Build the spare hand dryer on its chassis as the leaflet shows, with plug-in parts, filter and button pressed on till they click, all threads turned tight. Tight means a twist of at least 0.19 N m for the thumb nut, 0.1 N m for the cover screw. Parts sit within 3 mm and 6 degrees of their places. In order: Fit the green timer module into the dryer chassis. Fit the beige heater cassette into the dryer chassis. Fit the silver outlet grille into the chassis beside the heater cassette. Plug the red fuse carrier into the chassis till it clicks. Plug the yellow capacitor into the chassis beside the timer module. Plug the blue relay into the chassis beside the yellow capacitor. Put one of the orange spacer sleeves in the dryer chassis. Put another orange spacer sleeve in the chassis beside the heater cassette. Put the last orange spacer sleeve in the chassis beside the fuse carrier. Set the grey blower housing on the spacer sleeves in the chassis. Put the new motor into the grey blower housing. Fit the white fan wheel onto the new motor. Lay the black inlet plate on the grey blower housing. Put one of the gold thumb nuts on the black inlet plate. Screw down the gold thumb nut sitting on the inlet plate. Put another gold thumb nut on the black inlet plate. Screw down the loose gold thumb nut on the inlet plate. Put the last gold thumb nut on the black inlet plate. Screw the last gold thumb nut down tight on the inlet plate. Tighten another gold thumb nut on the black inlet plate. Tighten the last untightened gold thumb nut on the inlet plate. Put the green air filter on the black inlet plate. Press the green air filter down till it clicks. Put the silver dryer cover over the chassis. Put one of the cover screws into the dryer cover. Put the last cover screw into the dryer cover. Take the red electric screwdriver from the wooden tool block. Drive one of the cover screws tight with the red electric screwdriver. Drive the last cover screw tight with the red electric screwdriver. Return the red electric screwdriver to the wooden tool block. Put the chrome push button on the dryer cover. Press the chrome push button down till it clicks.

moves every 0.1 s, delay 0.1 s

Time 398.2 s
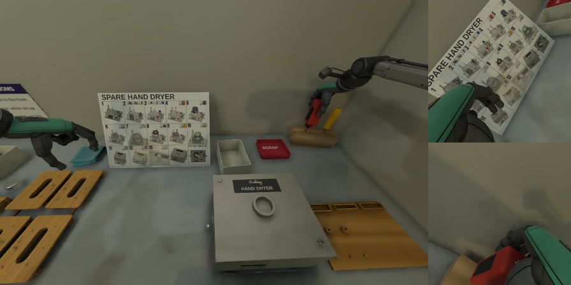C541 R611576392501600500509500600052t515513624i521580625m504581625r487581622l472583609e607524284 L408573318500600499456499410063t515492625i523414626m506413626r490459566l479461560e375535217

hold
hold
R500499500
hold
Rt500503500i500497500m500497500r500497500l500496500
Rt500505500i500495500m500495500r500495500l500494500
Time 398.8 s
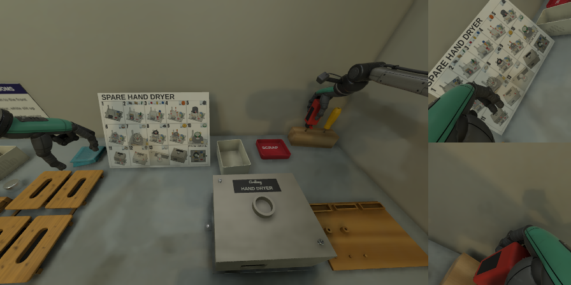C541 R612578392501600500509500600051t515514624i521580625m504580625r487581622l472582609e607526284 L408573318500600499456499410063t515492625i523414626m507413626r490459566l479461560e375535217

Ri500495500m500495500r500495500l500494500
Rt500504500i500495500m500495500r500495500l500494500
Rt500504500i500495500m500495500r500495500l500494500
Rt500504500i500495500m500495500r500495500l500494500
Rt500499500i499500500m500498500r500495500l500494500
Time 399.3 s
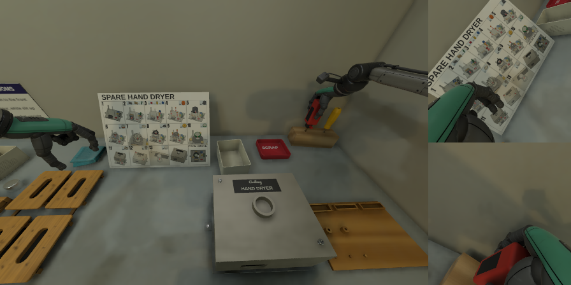C541 R611578392501600500509500600040t515519624i521573626m504573626r487573622l472572609e607526284 L408573318500600499456499410063t515492625i523414626m506413626r490459566l479461560e375535217

Rt501520495i499489497m500495498r500495500l500498500
Rt504541485i499479494m500489496
Rt507554472i500470489m500485494r501492498
Rt506552473r501491497
Rt506552473i499468488m501482494l501498500
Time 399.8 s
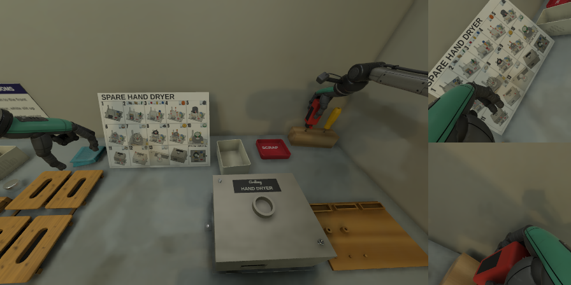C541 R611578392501600500509500600035t516522624i522572625m504572625r487569622l472569609e607526284 L408573318500600499456499410063t515492625i523414626m506413626r490459566l479461560e374535217

hold
hold
Rt505552472
R500498500
R500488500
R500474500
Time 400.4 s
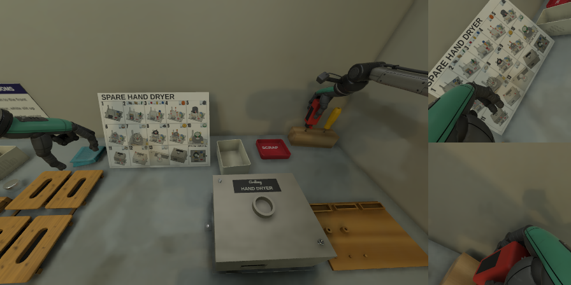C541 R611577392500600500509500600035t517522624i522572625m505572625r487568621l473567609e607525283 L408573318500600499456499410063t515492625i523414626m506413626r490459566l479461560e374535217

R500457500
R500444500
R499437500e486477506
R494440498
R479459487500499499500
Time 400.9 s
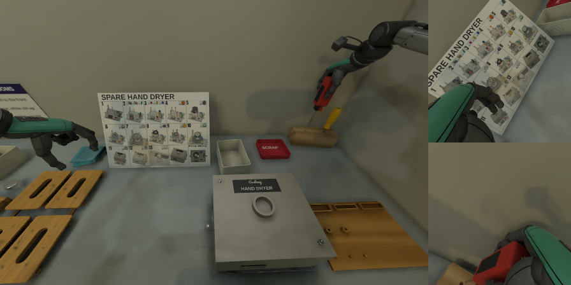C541 R611549391500600500509500600035t517522624i522572625m505572625r487568621l473567609e602516285 L408573318500600499456499410063t515492625i523414626m506413626r490459566l479461560e374535217

R462479475500498499500
R453490468500497500500e523489470
R449493466500497501500e518492475
R447495465500497501500e514493478
R447496465499497500500e510494482
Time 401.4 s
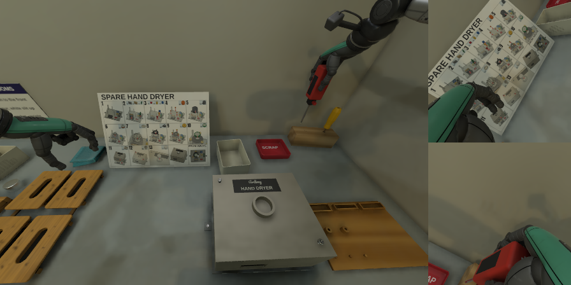C541 R587543376501600501505499600035t517522624i522572625m505572625r487568621l473567609e612510272 L408573318500600499456499410063t515492625i523414626m506413626r490459566l479461560e374535217

R447497465499497500500e506495488
R447497465499497501500e503495492
R448498465499497501500e500492494
R448498465499497501500
R448498466499497500500
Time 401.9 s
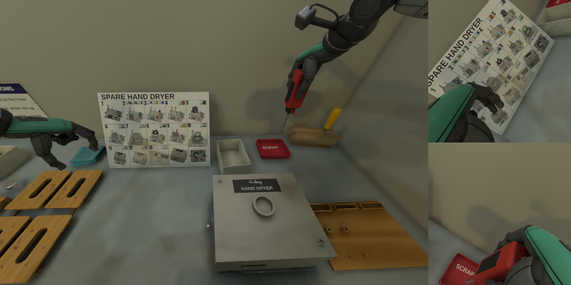C541 R560542358501600501499499600035t517522624i522572625m505572625r487568621l473567609e614507268 L408573318500600499456499410063t515492625i523414626m507413626r490459566l479461560e374535217

R449498467500497500500
R458499473e491488503
R471499480499498501500e492490502
R484499489
hold
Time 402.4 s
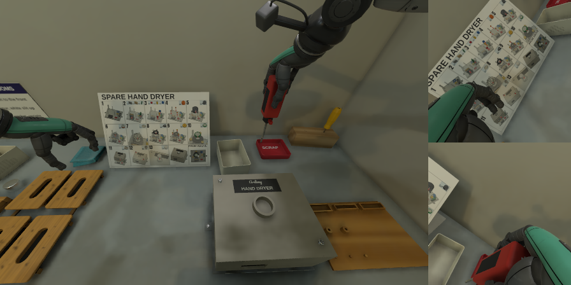C541 R541542346501600501496499600035t517522624i522572625m505572625r487568621l473567609e610502269 L408573318500600499456499410063t515492625i523414626m506413626r490459566l479461560e375535217

R500499500500500500500
hold
R500498499
B497503500
B492509500
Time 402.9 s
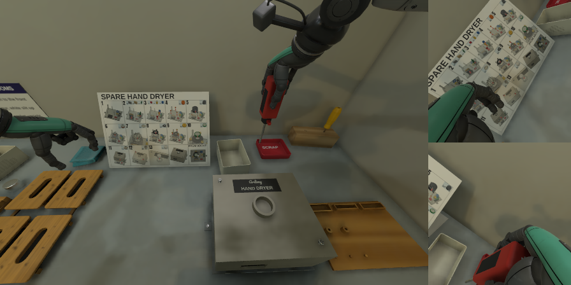C541 R541542345501600501496499600035t517522624i522572625m505572625r487568621l473567609e610502268 L408573318500600499456499410063t515492625i523414626m506413626r490459566l479461560e374535217

B486516500
B481523500
B476528500
B472532500
Rt504552472 B470535499
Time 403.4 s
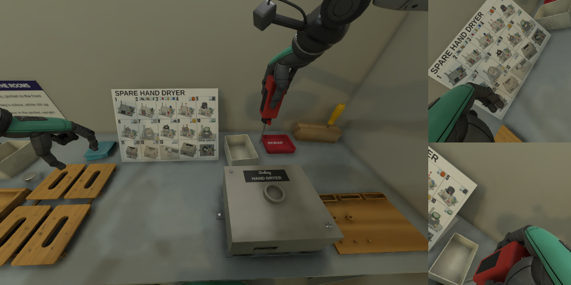C541 R541542345501600501496499600035t517522624i522572625m505572625r487568621l473567609e612502270 L408573318500600499456499410063t515492625i523414626m506413626r490459566l479461560e376535219

B469537499
B470536500
B471533500
B474530500
B478525500
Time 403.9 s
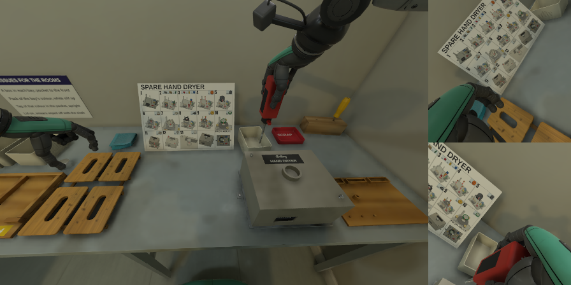C541 R541541345501600501496499600035t516522624i522572625m505572625r487569621l473567609e610502269 L409573318500600499456500410063t515492625i523414626m506413626r490459566l479461560e375535217

B484519500
B490512500
hold
hold
hold
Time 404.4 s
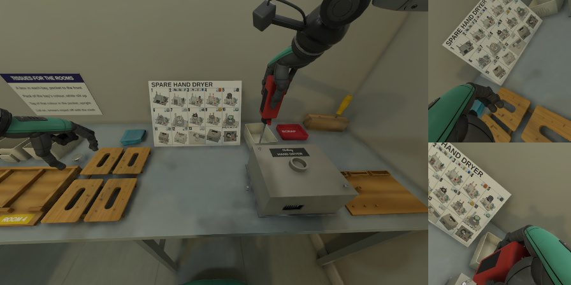C541 R541541345501600501496499600035t516522624i522572625m505572625r487569621l473567609e610502269 L409573318501600499456500410063t515492625i523414626m506413626r490459566l479461560e375535217

hold
hold
hold
hold
hold
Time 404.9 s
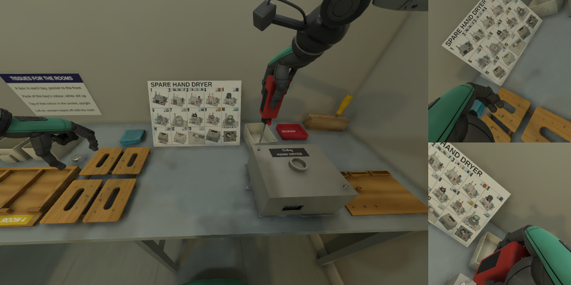C541 R541541345501600501496499600035t516522624i522572625m505572625r487569621l473567609e610502269 L408573318500600499456499410063t515492625i523414626m506413626r490459566l479461560e375535217

hold
R501503499
R502507499
R503509499
R503508499499500501500
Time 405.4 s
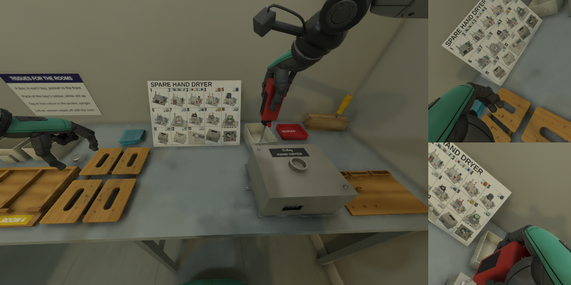C541 R542544345501600501496499600035t516522624i522572625m505572625r487569621l473567609e611503269 L408573318500600499456499410063t515492625i523414626m507413626r490459566l479461560e375535217

R501506499
R500504499
R500502500
R500500500
hold
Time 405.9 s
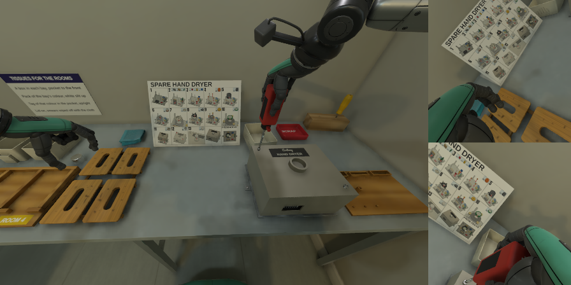C541 R542547345500600500496500600035t516522624i522572625m505572625r487569621l473567609e612504269 L408573318500600499456499410063t515492625i523414626m507413626r490459566l479461560e375535217

hold
hold
R500500499
R500502499
R500503500
R500504500
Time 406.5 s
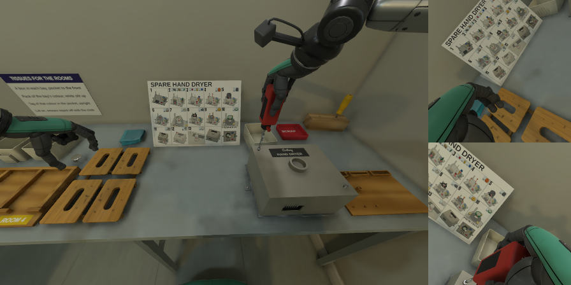C541 R542547345500600500496500600035t516522624i522572625m505572625r487569621l473567609e612505269 L408573318500600499456499410063t515492625i523414626m506413626r490459566l479461560e375535217

hold
R501505500
R501505500
hold
hold
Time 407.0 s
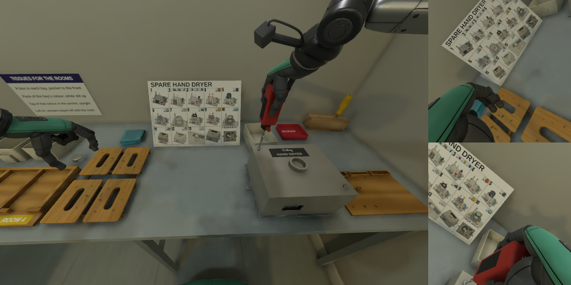C541 R542547345500600501496499600035t516522624i522572625m505572625r487569621l473567609e612505269 L408573318500600499456499410063t515492625i523414626m506413626r490459566l479461560e375535217

hold
hold
R500505500
hold
R501505500
